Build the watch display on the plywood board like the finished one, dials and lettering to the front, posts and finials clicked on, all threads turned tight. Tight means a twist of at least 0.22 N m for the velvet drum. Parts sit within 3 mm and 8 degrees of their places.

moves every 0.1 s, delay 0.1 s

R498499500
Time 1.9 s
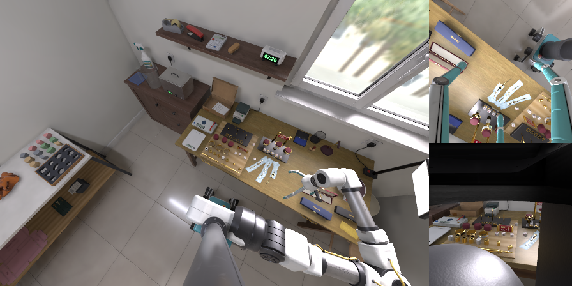C564 R619726284500600500408500539175t500404700i583548700m417548700e635655197

Rt500506500i495497500m505497500
R499498500t500512500i490494500m510494500
Rt500512500i490494500m510494500
Rt500511500i491495500m509495500
R498498500t500511500i490495500m510495500
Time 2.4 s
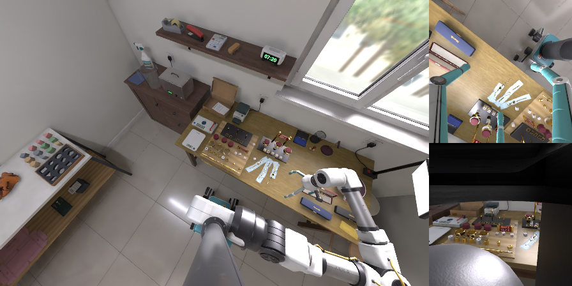C564 R619726284500600500408500539157t500415700i574542700m426542700e635655197

Rt500511500i490495500m510495500
Rt500511500i491495500m509495500
Rt500511500i491494500m509494500
Rt500511500i491494500m509494500
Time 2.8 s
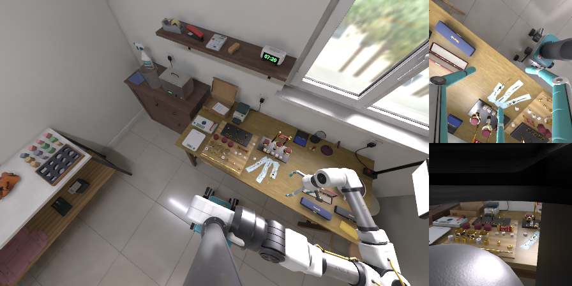C564 R619726284500600500408500539130t500429700i562536700m438536700e635656197

Rt500511500i490494500m510494500
R498498501t500511500i490495500m510494500
R497498501t500511500i490494500m510494500
Rt500511500i490494500m510494500
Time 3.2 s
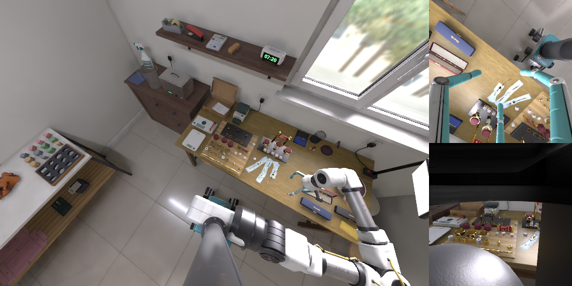C564 R619726284500600500408500539102t500444700i550529700m450529700e635655197

Rt500512500i490494500m510494500
R498498500t500512500i490494500m510494500
Rt500512500i490494500m511494500
Rt500512500i489494500m511494500
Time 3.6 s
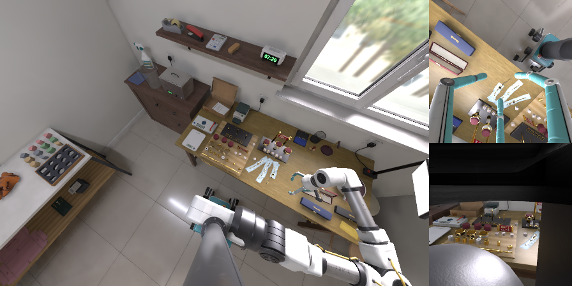C564 R619725284500600500408500539072t500459700i538522700m463521700e635655197

Rt500513500i489494500m511494500
Rt500512500i489494500m511494500
Rt500506500i495497500m505497500
Rt500503500i495497500m505497500
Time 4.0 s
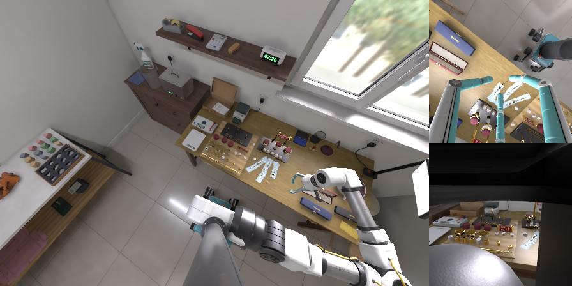C564 R619725284500600500408500539041t500475700i524514700m476514700e635655197

R498500500t500506498i493496498m507496498
Rt500501500i498499500m502499500e499502496
Ri499500500e498497497
R499499500m498501501e499490496
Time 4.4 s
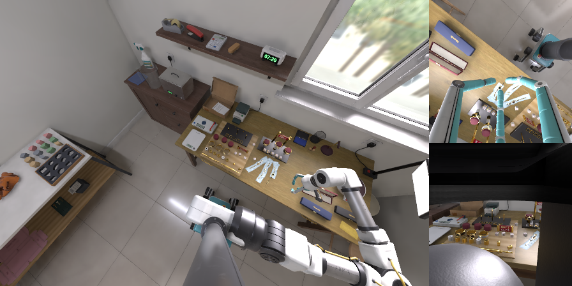C564 R619726284500600500408500539026t500481699i517510699m483510699e635655197

Re498485497
Re499482498
Re499479498
Re500477499
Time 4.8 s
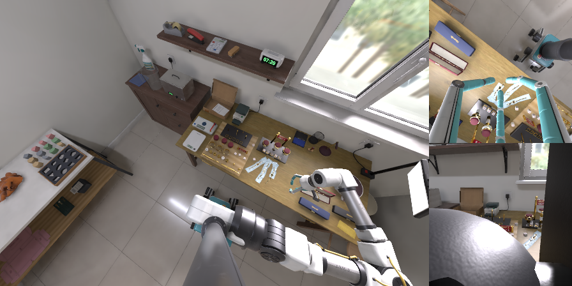C564 R619732285500600500408500539030t500479700i518511699m481511700e636654198

R498499500e500477500
Re500479501
R498498500e500482500
Re500488500
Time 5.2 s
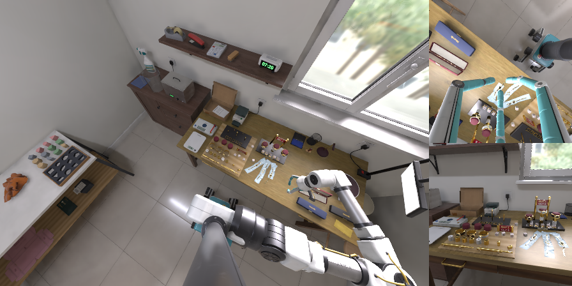C564 R620740285500600500408500539030t500479700i518511699m481511700e636652200

hold
hold
hold
hold
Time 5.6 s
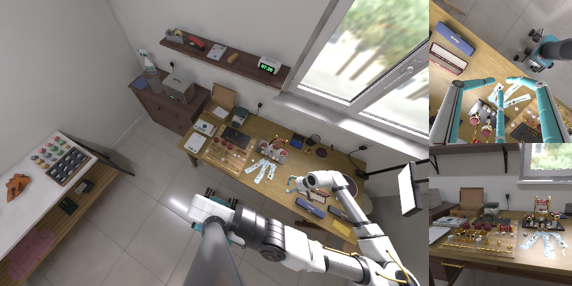C564 R620743285500600500408500539030t500479700i518511699m481511700e637650201

B501504499
B504513496
B509525493
B513536490
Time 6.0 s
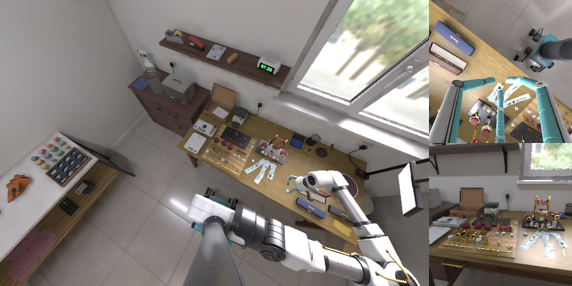C564 R618743286499600500408499539030t500479700i518511699m481511700e634650202

B516546487
R493497505 B518554485
B520559483
B522560483
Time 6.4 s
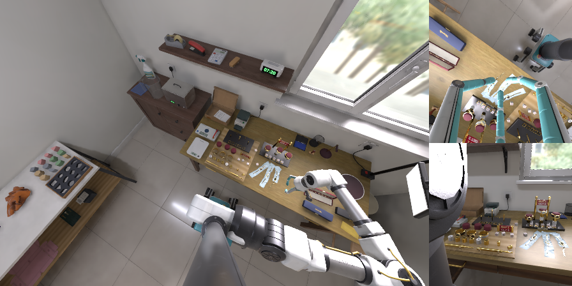C564 R616743287500600500408500539030t500479700i518511699m481511700e633647205

R500499503 B522560483
R502500502 B521558483
B519554484
B517548486
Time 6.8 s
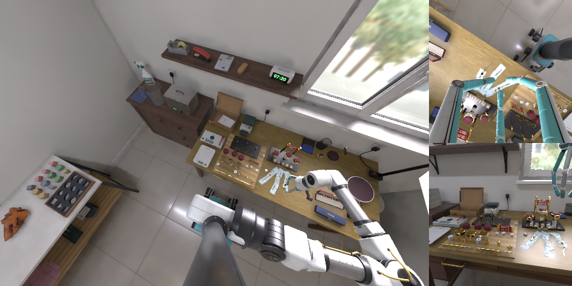C564 R619743286500600500408500539030t500479700i518511699m481511700e637648202

R502500498 B514540488
B511531491
B507520495
hold
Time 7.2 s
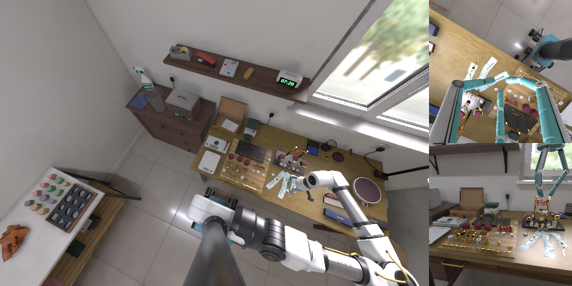C564 R621743285500600500408500539030t500479700i518511699m481511700e638651199

hold
hold
hold
hold
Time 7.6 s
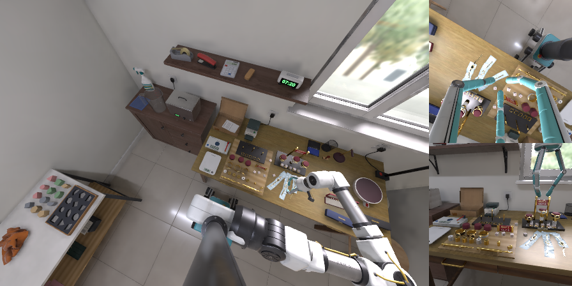C564 R622743285500600500408500539030t500479700i518511699m481511700e638652199

hold
hold
hold
hold
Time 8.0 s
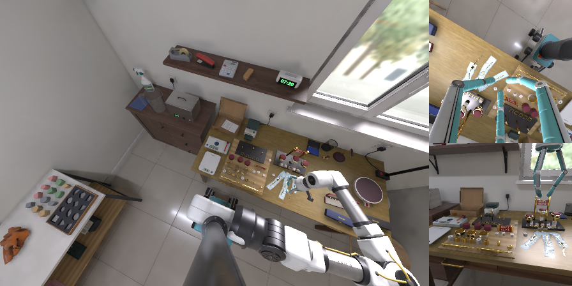C564 R619743285500600500408500539030t500479700i518511699m481511700e636650201

hold
hold
hold
R498500500
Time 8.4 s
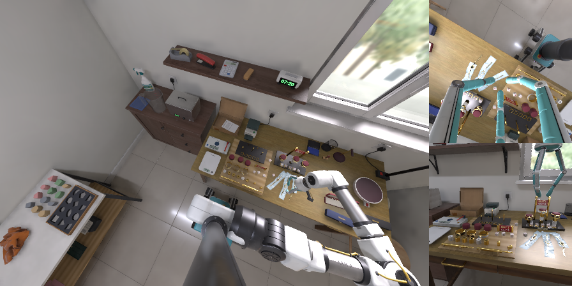C564 R620743285500600500408500539030t500479700i518511699m481511700e637650201

R499501500500501500500
R499502499500502500500
R500504499500503501500
R499506499501503501500
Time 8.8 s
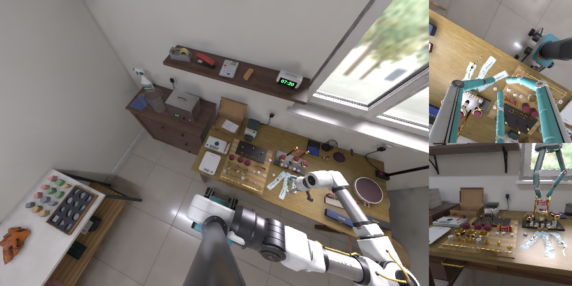C564 R620743285500600500408500540030t500479700i518511699m481511700e637650201

R499507500501503502500e496518492
R498509500501504502500e496521492
R498511501501504502500e496523494
R496513503501505503500e496526495
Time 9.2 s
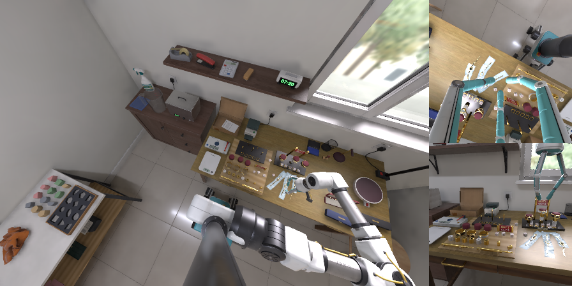C564 R620746285498600501410498543030t500479700i518511699m481511700e636654199

R493515505501504503500e497525499
R491516507501504504500e497526501
R489517510501504504500e498524504
R486518512501503504500e498524507
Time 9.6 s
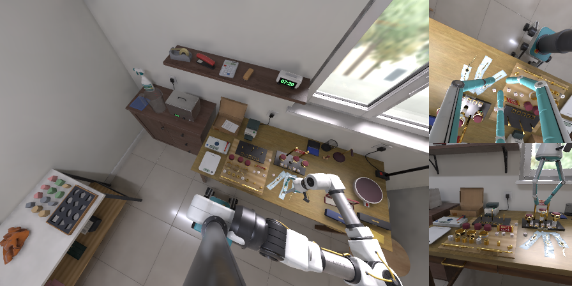C564 R618751286494600502412494548030t500479700i518511699m481511700e635663198

R483519515501502504500e499523511
R481519517501501504500e500521514
R480518520501500504500e501518518
R478517522e501518521
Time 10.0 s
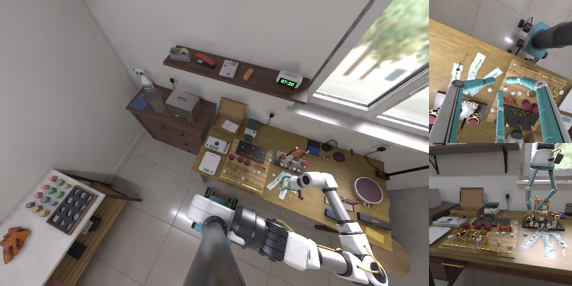C564 R613758291489599503414489550030t500479700i518511699m481511700e634672202

R476515524501499503500e501517524
R475514525501497502500e501516527
R475512526500496501500e502513530
R475511527500495500500e502511532
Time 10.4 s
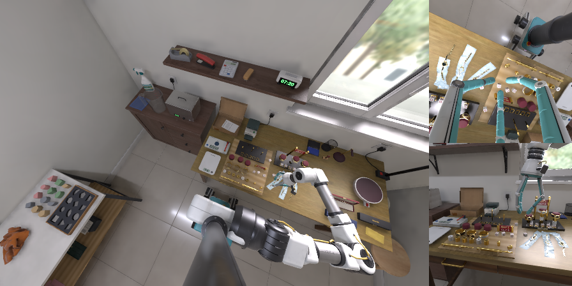C564 R605764299485599504414485549030t500479700i518511699m481511700e634679210

R476509527500495500500e502507534
R478507527500494499500e502504534
R481505526500494498500e502500534
R483503524500494496500e502497534
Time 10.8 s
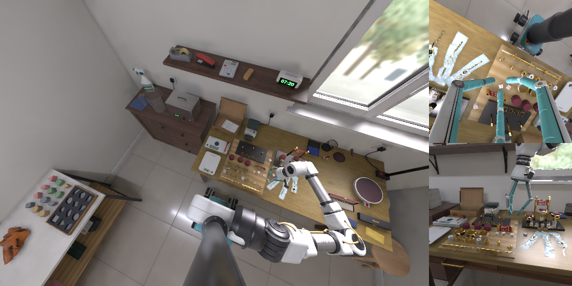C564 R598768308485599502411485544030t500479700i518511699m481511700e635683222

R486502522500494496500e502494532
R488500520500494495500e501494530
R491499519500494495500e501492528
R493499517500494495500e501490526
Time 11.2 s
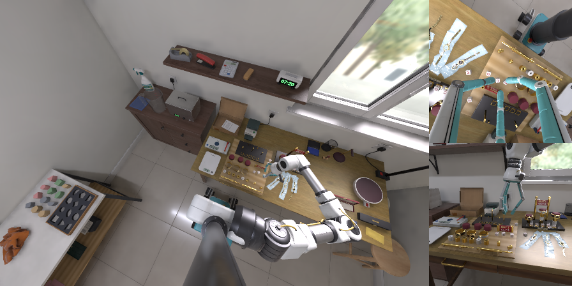C564 R594769315488599501408489538030t500479700i518511699m481511700e636682234

R496498515500495495500e501489523
R498498512500496495500e500489520
R499497510500497495500e500490517
R499497508500497495500e500491514
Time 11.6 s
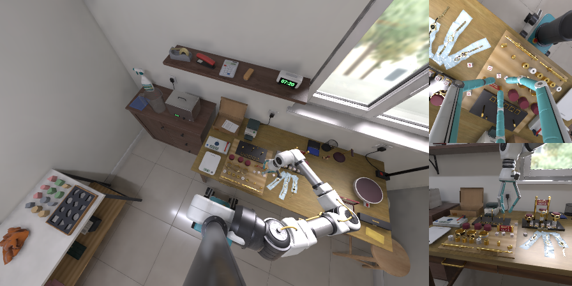C564 R593769321495600500405495532030t500479700i518511699m481511700e636679243

R500498506e500493510
R500498504500498497500
hold
R499498501
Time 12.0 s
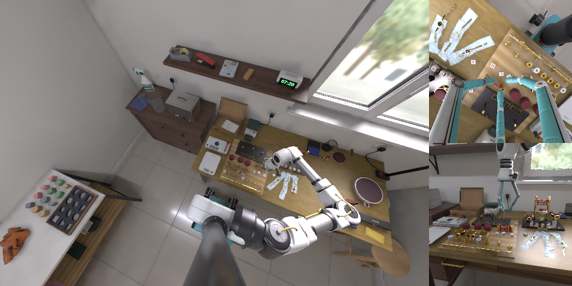C564 R593769323499600500404499529030t500479700i518511699m481511700e636676248

hold
hold
hold
R503511497
R507524495
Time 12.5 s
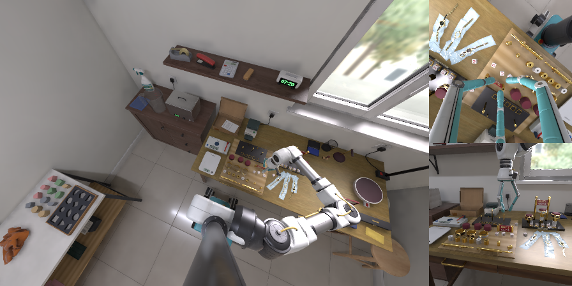C564 R594768324500600500404500528030t500479700i518511699m481511700e636676248

R513539492
R516547492500500500500
R519553491
R518554491
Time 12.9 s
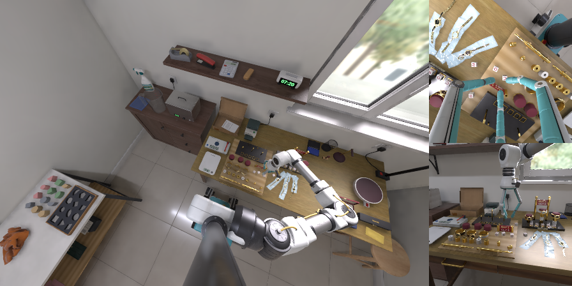C564 R597780322500600500404500528030t500479700i518511699m481511700e635680246

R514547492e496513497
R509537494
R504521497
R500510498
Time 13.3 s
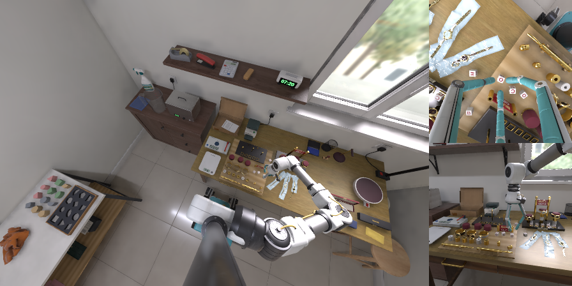C564 R603796320500600499404500528030t500479700i518511699m481511700e633685246

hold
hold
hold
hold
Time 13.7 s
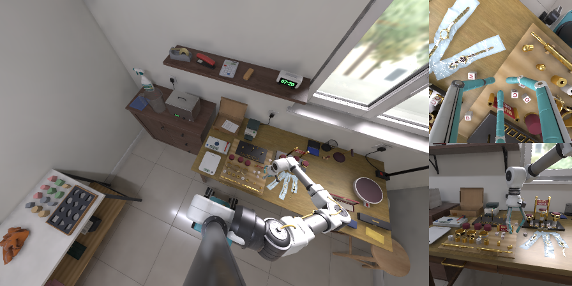C564 R603799319500600500404500528030t500479700i518511699m481511700e633686246

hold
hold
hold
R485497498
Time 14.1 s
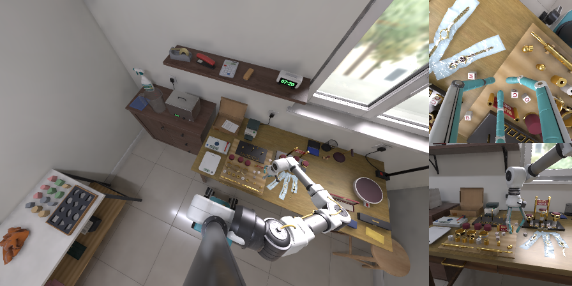C564 R603799319500600500404500528030t500479700i518511699m481511700e633686246

R470494496
R452492494500499500500
R445492493
R451498493500499500500
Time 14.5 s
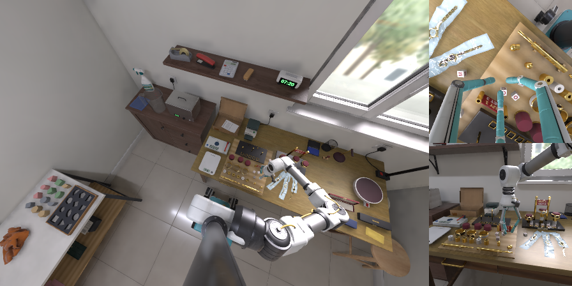C564 R593798318500600500404500528030t500479700i518511699m481511700e632687247

R463504495
R479506497
hold
hold
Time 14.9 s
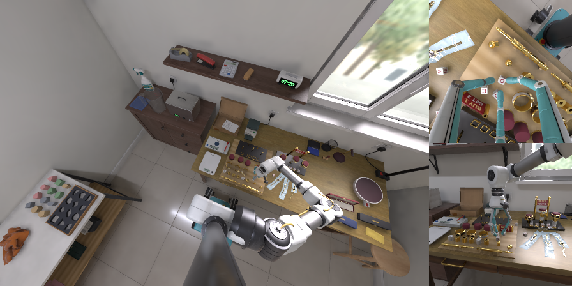C564 R582799317500600500404500527030t500479700i518511699m481511700e630690251

hold
hold
R499504498500498500500
R498510497500497500500
R498514497500497500500
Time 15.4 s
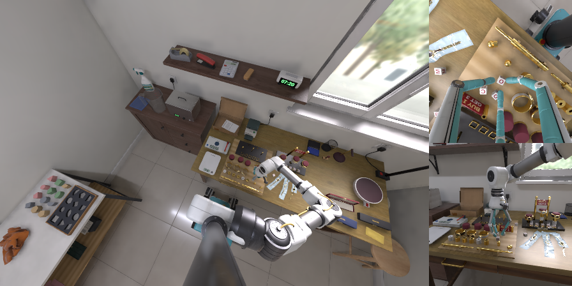C564 R581800316500600500403500526030t500479700i518511699m481511700e630691251

R498513498
R499509500
R499504500
hold
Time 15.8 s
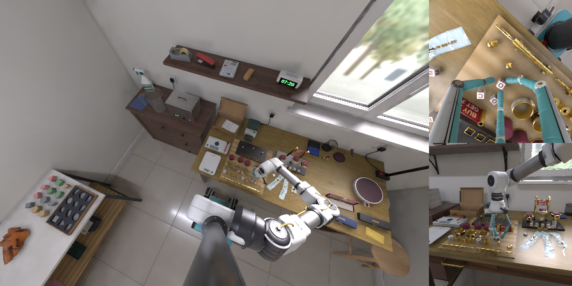C564 R581804316500600500403500524030t500479700i518511699m481511700e629693251

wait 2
Rt500506500i496497500m505497500
hold
Rt500506500i496497500m505497500
Rt500506500i496498500m505497500
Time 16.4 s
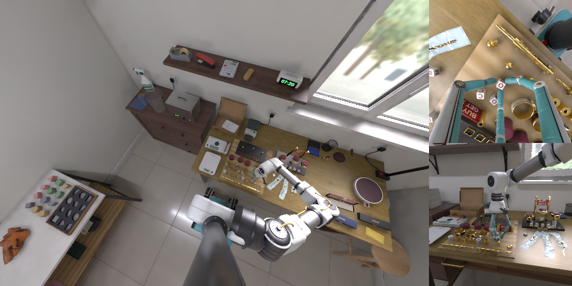C564 R581804316500600500403500524022t500483700i515509699m485509700e629693251

Rt500506500i495498500m501500500
Rt500501499i499500499m502499499
Rt500504498i493496497m508496497
Rt500507496i489493495m514492494
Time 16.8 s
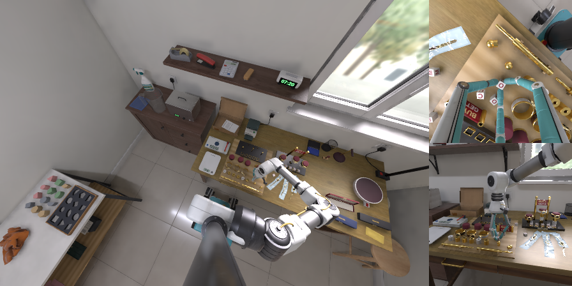C564 R581804316500600500403500524018t500488700i514508700m485508700e629693251

Rt500509497i487493496m515492495
hold
Ri487494496
Rm513493495
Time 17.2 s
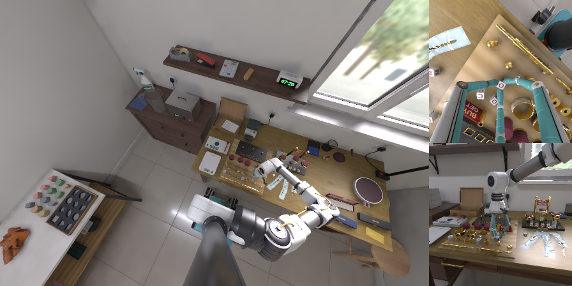C564 R581804316500600500403500524015t500489699i514507699m487507699e629693251

hold
hold
R499493500
R500487502i486495495
R503478512502501501500e505488501
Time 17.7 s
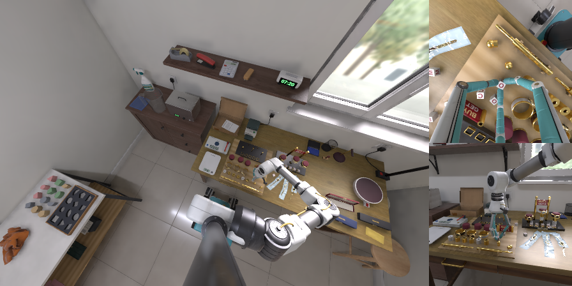C564 R581803316500600500403500524015t500489699i514507699m487507699e629693251

R507472522503502502500
R511466535505503503500
R514465543507504504500
R517473550510506506500
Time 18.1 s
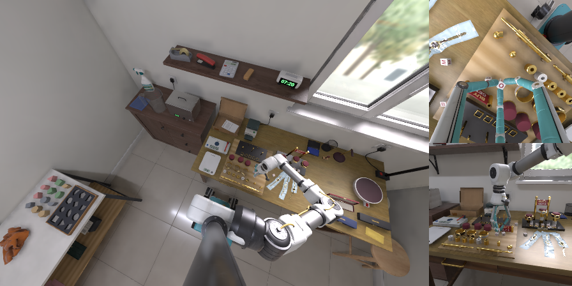C564 R584795325497600504404496526015t500489699i513507699m487507700e630689252

R519486554513508508500
R520500557513509508500t500507498m514494495
R520510556511507507500
R515517545508505505500
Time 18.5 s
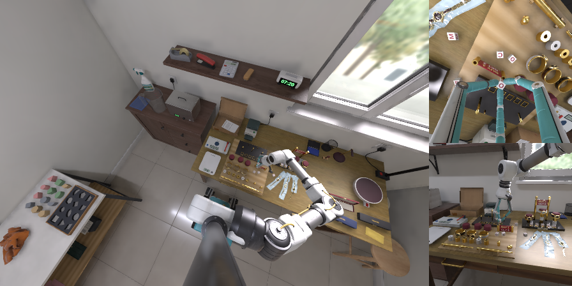C564 R590790344490598518407484533015t500489699i513507699m487507700e630688253

R509520530506503503500
R504515515
hold
R499502501
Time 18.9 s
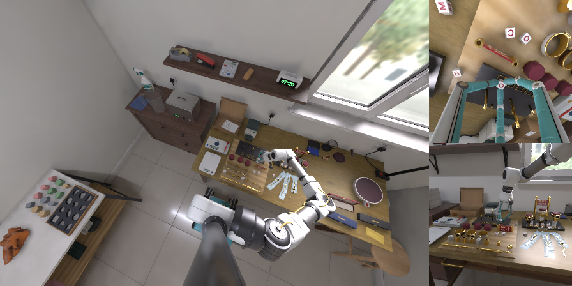C564 R593796354486596524409478535015t500489699i513507699m487507700e626693257

hold
hold
hold
Ri486495495m515495495
hold
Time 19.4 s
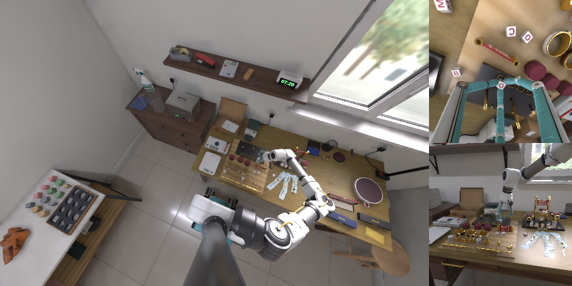C564 R594797355487596524409478535015t500489699i513507699m487507700e626694258

R498501498501500499500
R497503497502499499500
R497504497
R498504498
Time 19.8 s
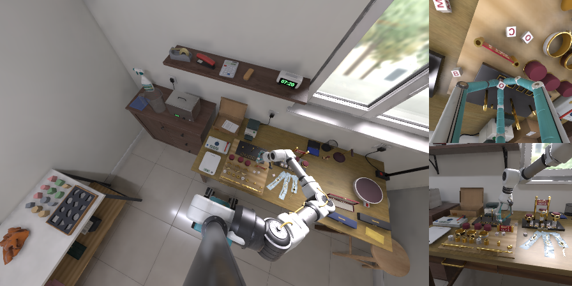C564 R593798354487596525409479535015t500489699i513507699m487507700e626694257

Re501499501
R499501499
R499500498
R499500497498500499500
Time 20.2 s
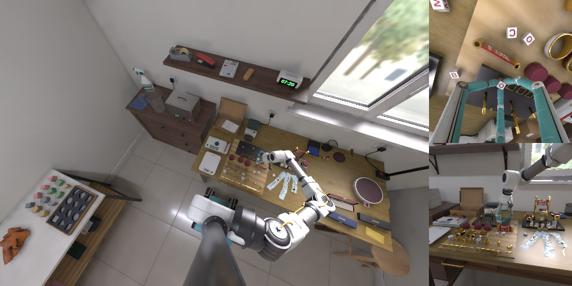C564 R593799354487596526409478534015t500489699i513507699m487507700e626693257

R498500499494500497500
R497500502490500496500t500506499i485496495
R497500504487500495500
R496501504486500494500
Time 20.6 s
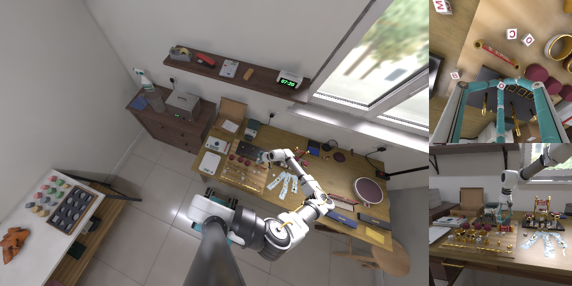C564 R593799354489597521408482535015t500490699i513508699m487508700e625693261

R496501504488500495500
R496501503490500495500
hold
R498499500496500498500
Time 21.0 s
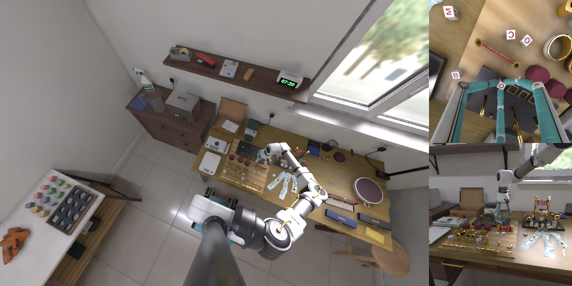C564 R593800354495600507407493537015t500489699i513508699m487508700e621693270

hold
hold
hold
Rt500504498i488496495m513495495
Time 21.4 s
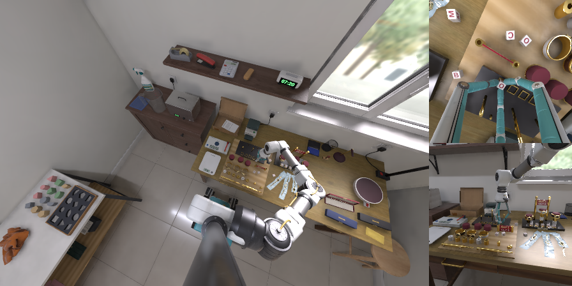C564 R593800354496600503407496537015t500489699i513508699m487508700e619693273

Rt500502499i495498498m506498498
Rt500499500i501500500m499500500
Ri501501500m499501500
Rt500498500i502501500m499501500
Rt500498500i502501500m499501500
Rt500495500i504502500m497502500
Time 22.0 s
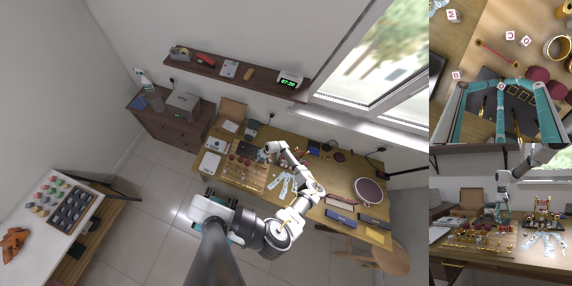C564 R593800354496600503407496537019t500488699i514509699m484509700e619693273

Rt500493500m496503499
Ri502500500m498502499
Rm501500500
hold
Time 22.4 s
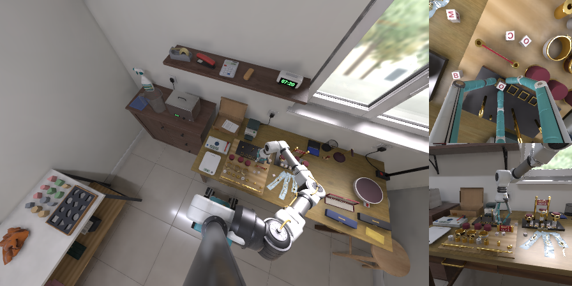C564 R593800354496600503407495537029t500481699i518511699m481511699e619693273

hold
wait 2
R499491500t500498500i501501500m499500499
R502482499m499500499
R512473499500495499500m499500500
